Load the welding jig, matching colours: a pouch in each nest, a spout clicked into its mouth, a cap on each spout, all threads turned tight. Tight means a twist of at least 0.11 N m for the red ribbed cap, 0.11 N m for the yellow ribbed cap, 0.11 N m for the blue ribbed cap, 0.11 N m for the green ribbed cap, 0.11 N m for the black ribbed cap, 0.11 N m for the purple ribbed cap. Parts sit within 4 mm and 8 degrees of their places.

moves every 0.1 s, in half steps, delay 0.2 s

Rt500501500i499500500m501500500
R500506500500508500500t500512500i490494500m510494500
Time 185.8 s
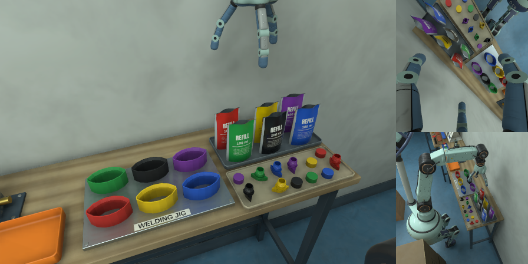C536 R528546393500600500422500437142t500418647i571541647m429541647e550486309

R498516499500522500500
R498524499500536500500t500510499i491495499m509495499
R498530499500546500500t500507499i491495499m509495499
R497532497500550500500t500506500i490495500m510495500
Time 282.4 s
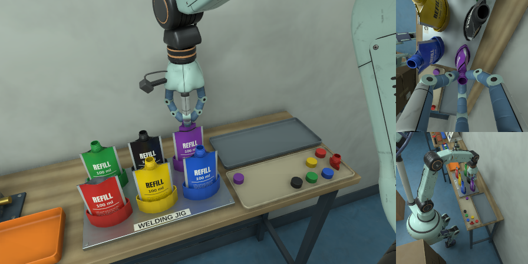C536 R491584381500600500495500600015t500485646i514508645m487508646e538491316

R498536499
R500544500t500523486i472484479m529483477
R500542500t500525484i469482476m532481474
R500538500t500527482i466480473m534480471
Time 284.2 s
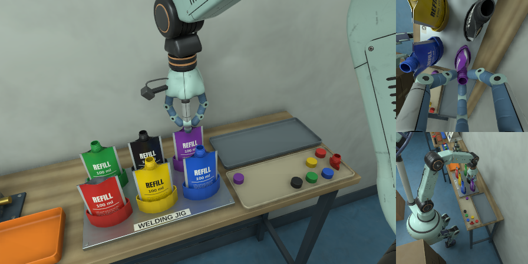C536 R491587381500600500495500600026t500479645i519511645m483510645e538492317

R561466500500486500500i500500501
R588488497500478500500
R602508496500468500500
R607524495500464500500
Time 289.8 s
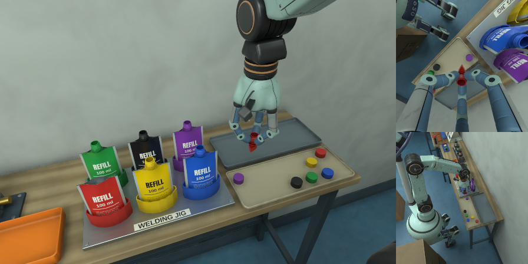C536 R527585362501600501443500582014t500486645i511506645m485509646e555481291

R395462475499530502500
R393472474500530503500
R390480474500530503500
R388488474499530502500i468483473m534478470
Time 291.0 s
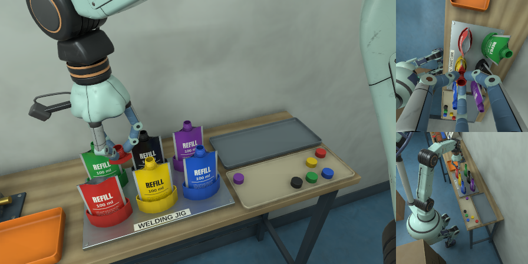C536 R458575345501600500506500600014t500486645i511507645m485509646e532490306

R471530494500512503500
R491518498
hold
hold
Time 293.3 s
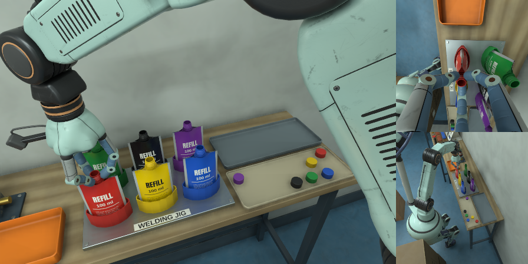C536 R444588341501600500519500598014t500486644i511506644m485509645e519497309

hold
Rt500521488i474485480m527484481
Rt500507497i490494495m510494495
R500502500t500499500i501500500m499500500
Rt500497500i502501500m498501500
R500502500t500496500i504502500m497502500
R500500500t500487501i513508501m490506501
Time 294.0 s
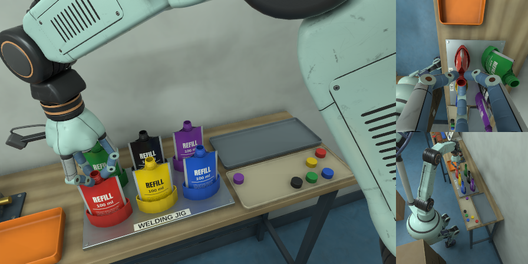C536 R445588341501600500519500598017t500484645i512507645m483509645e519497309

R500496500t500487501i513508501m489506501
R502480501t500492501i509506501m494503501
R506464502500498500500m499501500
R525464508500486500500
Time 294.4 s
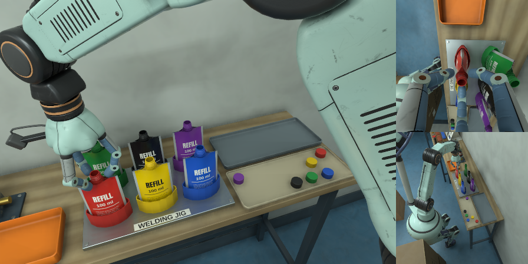C536 R445588341501600500519500598039t500473646i522512646m475514646e519497309

R549470516500472500500
R576478526498446499500
R594482532498424499500
R603484534499414502500
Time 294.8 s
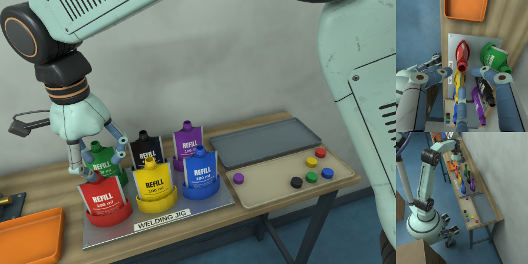C536 R450581343501600500509500600044t500470646i526515646m474515646e525494308

R605486535500410500500
R603488537498410499500
R602490535498410499500
R602490535500412500500
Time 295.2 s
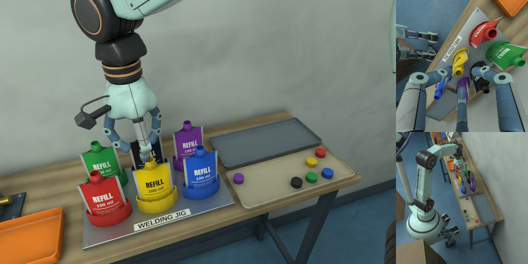C536 R472577350500600500450500587044t500470646i526515646m474515646e539487304

R605494535501412498500
R602506535501412498500
R594524532500412497500
R581554528500410497500
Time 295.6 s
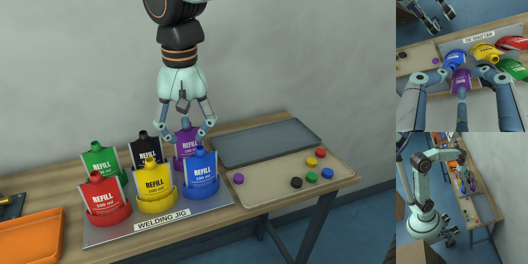C536 R494575358500600500407500537044t500470646i526515646m474515646e550483299

R565580522501410498500
R551594518500410500500
R545598515500412500500
R541600514501420498500
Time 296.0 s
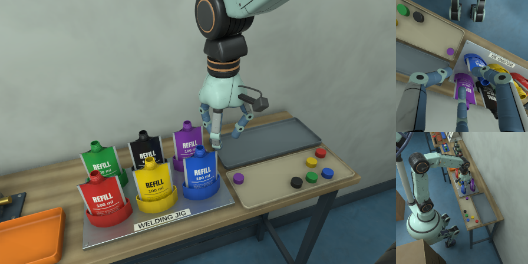C536 R510583363500600500402500480044t500470646i526515646m474515646e551483298

R536596510501432498500
R524580505500456500500
R510556504502482501500
R503530500
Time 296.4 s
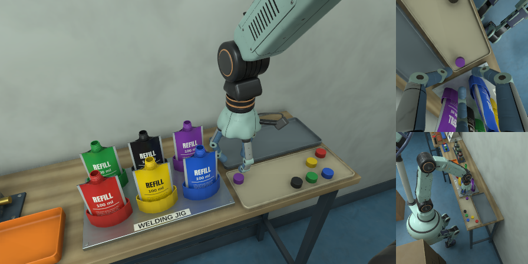C536 R521607367500600499436500423044t500470646i526515646m474515646e547486309

hold
R500500500
hold
hold
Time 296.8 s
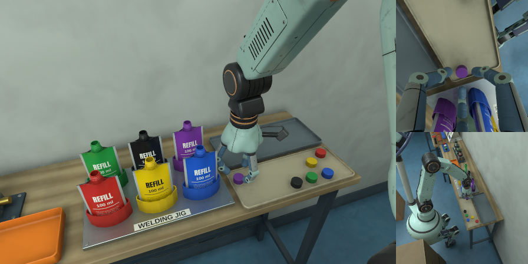C536 R522615367500600500443500418044t500470646i526515646m474515646e545489313

R500514500t500505500i496498500m504498500
R500526500
R500528500t500505500i496498500m504498500
R500522500t500505500i496498500m504498500
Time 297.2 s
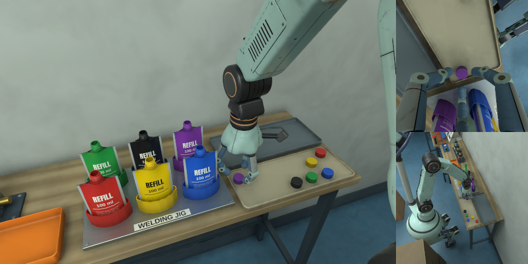C536 R522616367500600500443500418042t500472646i525515646m475515646e544489314

R500512500t500505500i496498500m504498500
Rt500505500i496497500m504498500
Rt500505500i496497500m503498500
Rt500505500i496497500m503498501
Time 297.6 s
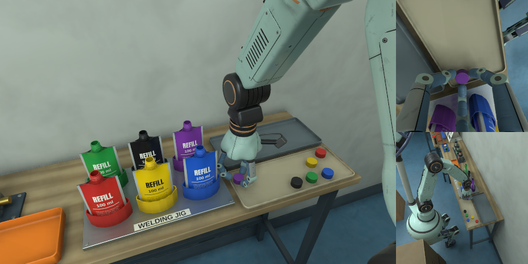C536 R522620367500600500443500418029t500479646i519512646m480512646e543490317

Rt500503499i496498498m503498499
Rt500510494i486492492m513492493
Rt500518490i477487485m522486486
Rt500520489i475486484m525485484
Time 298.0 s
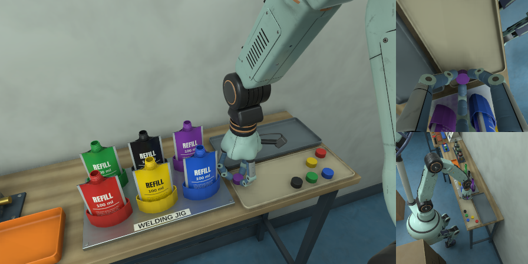C536 R522620367500600500443500418024t500482647i517510647m482511646e543490317

hold
hold
R499478502i477487485
R495454503500496500500
R478436510500484500500
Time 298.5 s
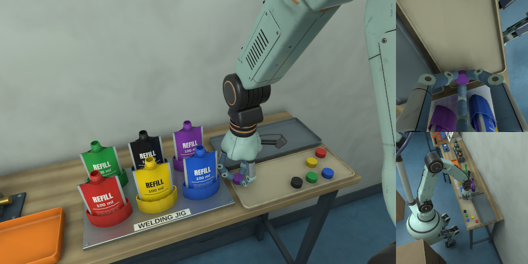C536 R522620367500600500443500418021t500483646i516509645m482510645e543491317

R460426518500472500500
R448420526500458500500
R445418527500446500500
R444416528500442500500
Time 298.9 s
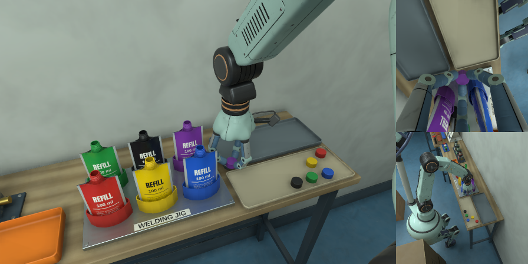C536 R516606370500600500455500410021t500483646i516509645m482510645e545488311

R442418527500444500500
R441422528500444500500
R441426528499442502500
R441446528499440502500
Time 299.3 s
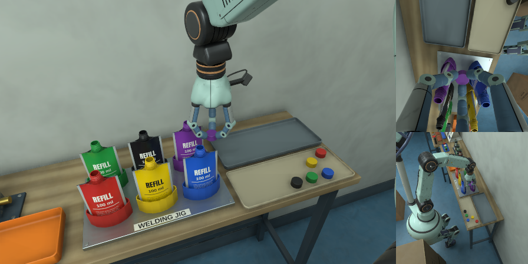C536 R504587376500600501497501400021t500483646i516509645m482510645e545487309

R448474526500444500500
R463502518500462500500
R481518510500480500500
R493516505500492500500
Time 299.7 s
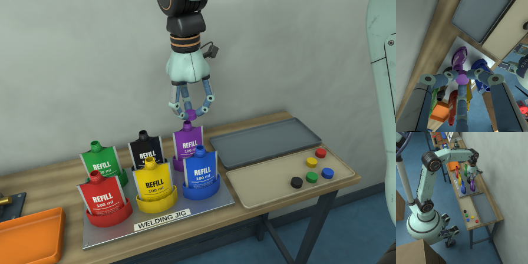C536 R492578381500600500538500407021t500483646i516509645m482510645e540490313

hold
hold
hold
Ri476488486
hold
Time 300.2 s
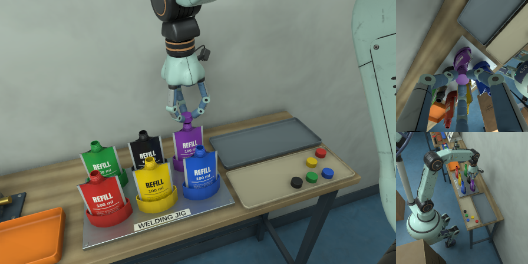C536 R490580382501600500543500410021t500483646i516509645m482510645e538491316

hold
R500498497500498500500
R500496497500494500500
R498502499
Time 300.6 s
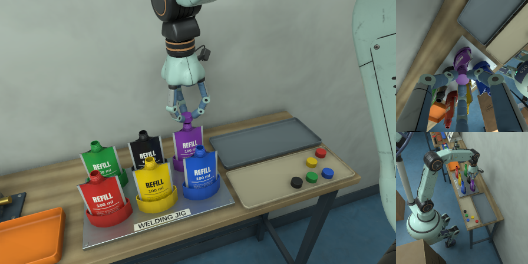C536 R490580382501600500543500410021t500483646i516509646m482510645e538491316

R500512500
R500518500
R500518500
R500516500
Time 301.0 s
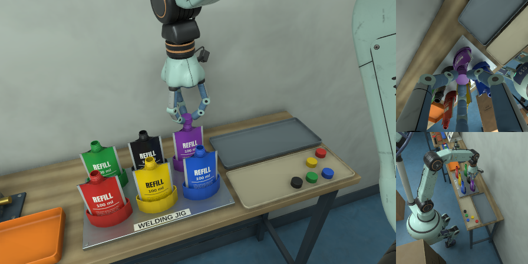C536 R490581382501600500545500411021t500483646i516509646m482510645e538491316

R500514500500504500500
R500508500500520500500
R501504498500540500500
R500504500500572500500
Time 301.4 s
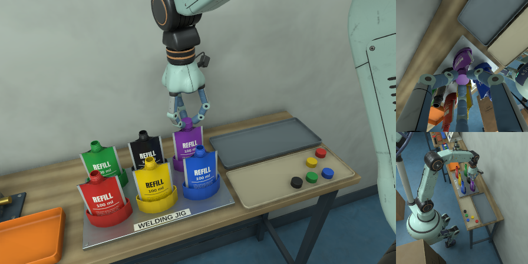C536 R490584382501600500543500410021t500483646i516509646m483511645e538492316

R500504500500598500500
R500504500500608500500
R500504500501612498500
R499504502501612498500
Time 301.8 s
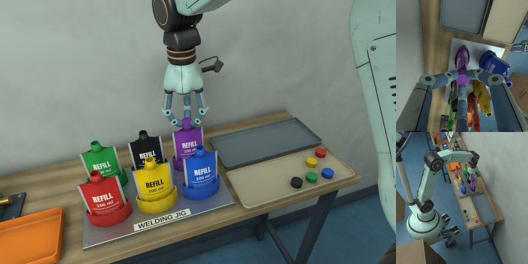C536 R491584382500600500497500400021t500484646i516509646m483511645e538492316

R499504502500612500500
R500504500500612500500
R500504500500612500500
R500504500500612500500
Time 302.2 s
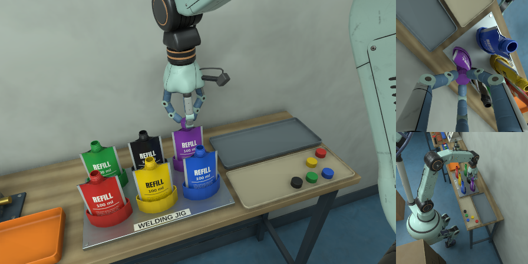C536 R490584382500600500418500443021t500484646i516509646m483511645e538492316

R500504500500612500500
R499504502500612497500
R499504502500612497500
R500506500500612500500
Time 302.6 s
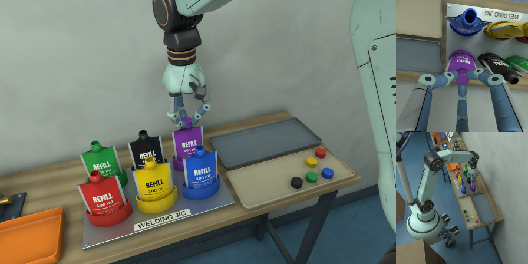C536 R490584382500600500402500522021t500484646i516509646m483511645e538492316

R500504500500612500500t499518490i476489485m525485484
R502504501501612498500
R502506501501612498500
R500504500500612500500
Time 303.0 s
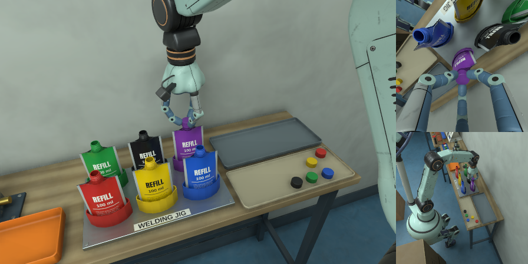C536 R490585382500600500449500586021t500484645i516509645m483511645e538492317

R500504500500612500500
R502506501501612498500
R502504501501612498500
R500504500500610500500
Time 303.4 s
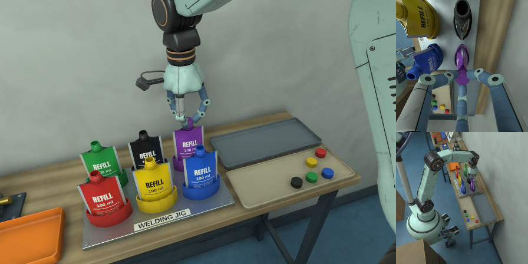C536 R490585382500600500530500595021t500484645i516509645m483511645e538492317

R501506498500612500500
R503504500500612500500
R503504500500612500500
R502504501500610500500
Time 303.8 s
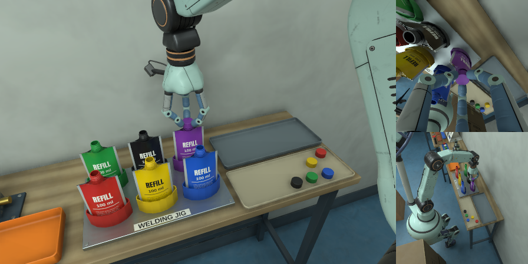C536 R490585382500600500585500552021t500484645i516509645m483511645e538492316

R500504500500612497500
R500504500500612497500
R500504500500604500500
R503504500500566500500
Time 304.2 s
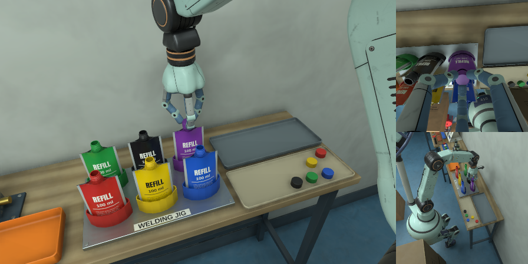C536 R490585382501600500593499463021t500484645i516509645m483511645e538492317

R503504500500524500500
hold
hold
R500502500t500509496i487495494m513492493
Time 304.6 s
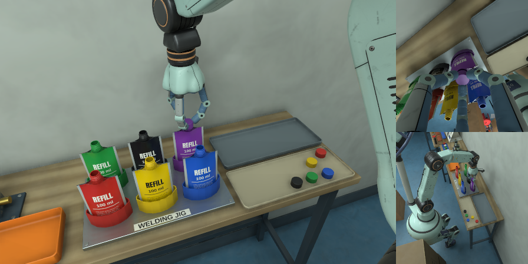C536 R490585382500600500572500430021t500484645i516509645m483511645e538492317

Rt500501500i499500500m501500500
R500502500500496500500t500498500i502501500m498501500
R500502500500486500500t500496500i503502500m497502500
R500502500500468500500t500493500i505503500m495502500
R500500500500450500500t500492500i506503500m494503500
R500500500500422500500i504502501m498501501
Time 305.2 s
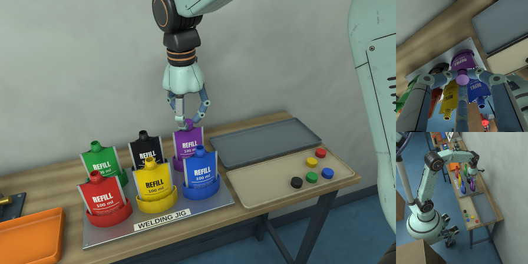C536 R490585382500600500573500432025t500481646i518510646m481512646e538492317

R500500500500400500500m500500501
R500500500500392500500t500499501
R500500500500396500500
R500500500500436500500
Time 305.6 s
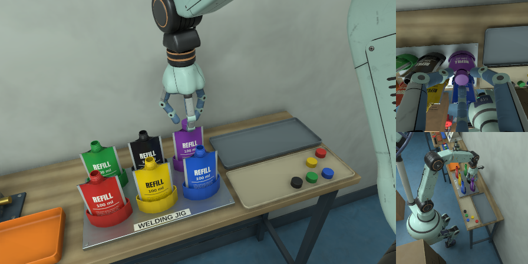C536 R490585382500600500598500482038t500473646i523513647m476514646e538492317

R500500500500476500500
hold
hold
R500500500500504500500t500506500i495497500m504497500
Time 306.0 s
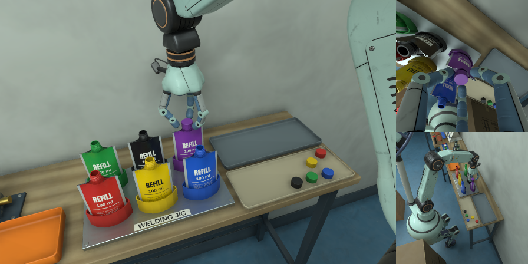C536 R490585382501600500595499532038t500473647i523513647m477514647e538492316

R500500500500506500500
R500502500500508500500t500506500i495497500m504497500
R500502500500508500500t500506500i495497500m505497500
R500502500500508500500t500506500i495497500
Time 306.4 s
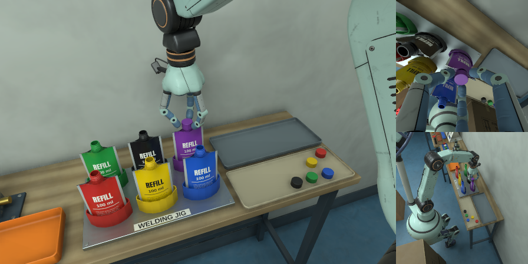C536 R490585382501600500595499531033t500476647i521512647m479513647e538492316

R500502500500508500500t500501500i495497500m501500500
R500502500500510500500t500508496i490494495m510494495
R500502500500514500500t500516491i481489488m520488488
R500502500500524500500t500517491i480489487m521487487
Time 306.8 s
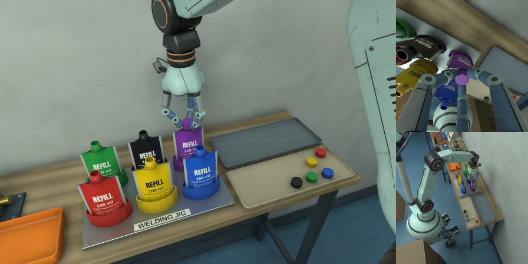C536 R490585382500600500597499525024t500481648i517510648m482511647e537492317

R500500500500532500500t500515493i481491489m519488489
R501500498500536500500m518487489
R501500498500538500500t500516492i478491487m520485487
R500500500500538500500t500518490i475490484m522483485
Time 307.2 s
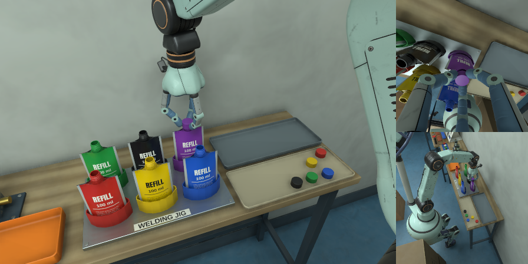C536 R490586382500600500600499508021t500483646i516508646m484511646e537492317

R500500500500536500500t500520489i472489482m524482483
R500500500500536500500m523481483
R500500500500536500500i472490482
R500500500500528500500i471491482
